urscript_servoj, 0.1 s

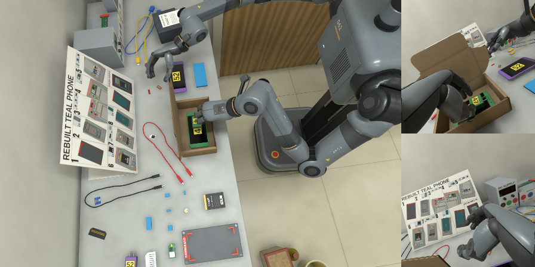R joints 53 43 -41 74 -121 33 -105, 749 -38 981, 29 79 -54, 94 -35 0, 48, tips 17 15 123, 26 79 125, 6 79 125, -16 80 121. L joints 21 23 -23 126 11 -90 47, 566 122 958, 17 -20 -96, -98 -8 -16, 20, tips 17 -31 122, 25 -66 124, 6 -69 124, -15 -71 121. Torso joints 603. Base. Camera 584 503 1792, 2 -34 -94, -100 6 -4
servoj([0.9271, 0.7469, -0.7138, 1.2884, -2.1149, 0.5707, -1.8409]) # right
rq_move(128) # right
set_thumb([0.017, 0.015, 0.123]) # right
set_index([0.026, 0.079, 0.125]) # right
set_middle([0.006, 0.079, 0.125]) # right
set_ring([-0.016, 0.080, 0.121]) # right
servoj([0.3613, 0.4062, -0.3945, 2.1989, 0.1881, -1.5653, 0.8133]) # left
rq_move(201) # left
set_thumb([0.017, -0.031, 0.122]) # left
set_index([0.025, -0.066, 0.124]) # left
set_middle([0.006, -0.069, 0.124]) # left
set_ring([-0.015, -0.071, 0.121]) # left
set_torso([0.603])
set_base([0.000, 0.000, 0.0000])

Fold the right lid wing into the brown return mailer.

servoj([0.9272, 0.7469, -0.7137, 1.2892, -2.1171, 0.5712, -1.8389]) # right
set_thumb([0.017, 0.014, 0.124]) # right
set_index([0.027, 0.079, 0.125]) # right
set_middle([0.006, 0.080, 0.125]) # right
set_ring([-0.016, 0.079, 0.121]) # right
servoj([0.2724, 0.3758, -0.3295, 2.2412, 0.2541, -1.4734, 0.8104]) # left
rq_move(175) # left
set_thumb([0.017, -0.023, 0.124]) # left
set_index([0.026, -0.070, 0.125]) # left
set_middle([0.006, -0.070, 0.124]) # left
set_base([0.000, 0.000, 0.0004])
